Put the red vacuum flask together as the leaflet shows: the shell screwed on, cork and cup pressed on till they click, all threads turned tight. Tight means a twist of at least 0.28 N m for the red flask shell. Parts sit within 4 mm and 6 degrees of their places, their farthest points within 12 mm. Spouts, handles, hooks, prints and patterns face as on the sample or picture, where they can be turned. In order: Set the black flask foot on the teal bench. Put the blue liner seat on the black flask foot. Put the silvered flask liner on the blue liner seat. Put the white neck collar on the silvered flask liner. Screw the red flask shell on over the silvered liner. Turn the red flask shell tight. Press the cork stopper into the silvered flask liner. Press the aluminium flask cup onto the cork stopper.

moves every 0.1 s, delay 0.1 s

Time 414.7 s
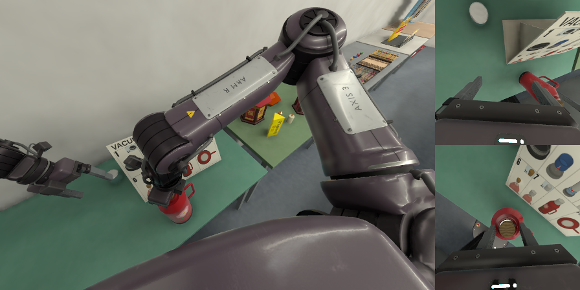C551 R461613290475597506520500598051e539522321 L400615297531595508586468539110e371543217 E482552

L499497504495496510500e503480520
L496496503496495510500e504481517
L493495502496495510500e505481517
L492495501497496509500e505481513
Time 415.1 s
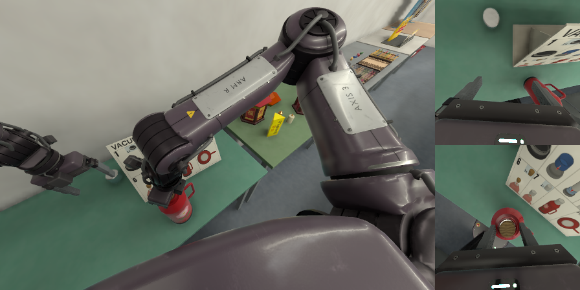C551 R461613289475597506520500598051e539522321 L398613299516599503587484547110e373534225 E482552

L491494500498496509500e505483510
L491494499498496508500e505485509
L492494499498496507500e505487509
L493495499499497506500e504489506
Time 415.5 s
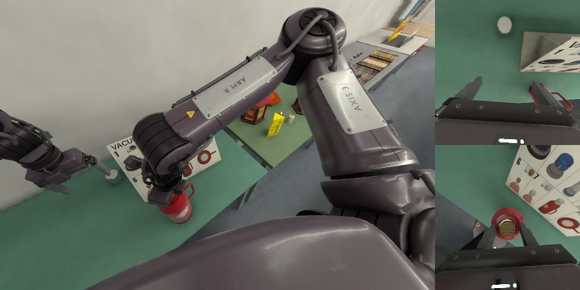C551 R461613289475597506520500598051e539522321 L394611299504600500585496553110e375528228 E482552

L495496499500498504500e503493504
L498497499500498502500e503495505
L500498499500499501500
hold
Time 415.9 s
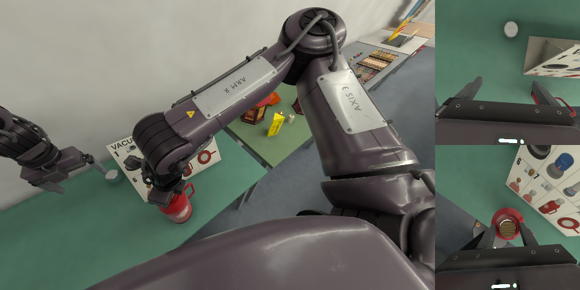C551 R461613289475597506520500598051e539522321 L392610299500600500584500555110e376525228 E482552

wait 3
L502499499
L503498499
hold
hold
L500499499
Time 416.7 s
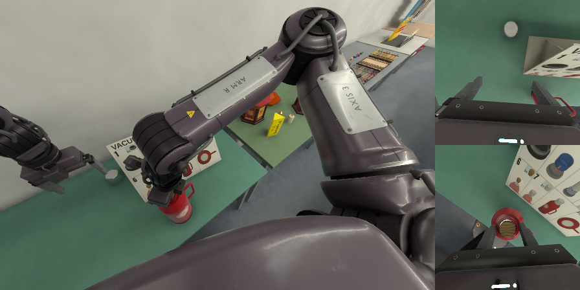C551 R461613289475597506520500598051e539522321 L392610299500600500584500555110e376525228 E482552

R504495500500499500500 L496499502
R507489502500498500500 L489500507
R514482506499496499500 L478503515499500501500
R522477510499493497500 L469507522
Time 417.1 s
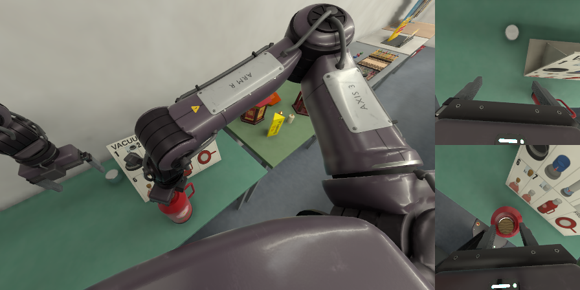C551 R464609291475597504517500599051e544520322 L386611302500600500584500555110e377525232 E482552

R531481515500490496500 L466515526
R539488518500487495500 L467525527501500500469
R543496521500485494500e542497497 L477535526
R545502522500485494500e540499495 L488543524e507524534
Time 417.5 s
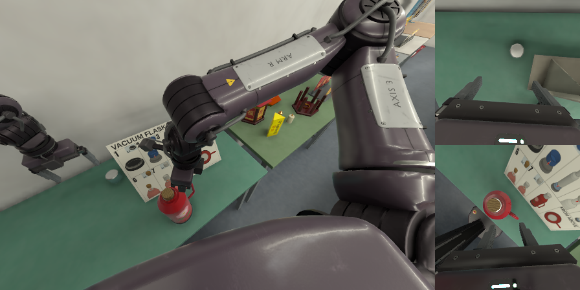C551 R482603300483599500495500600051e561518320 L372624315500600499584500555108e379528243 E482552

R546506521500485494500e537503494 L498548522e506533533
R545509521501485494500e534505494 L504549520e509534531
R544512521501486495500e531506493 L506547517e511534528
R544515521501487495500 L506541514e511531523
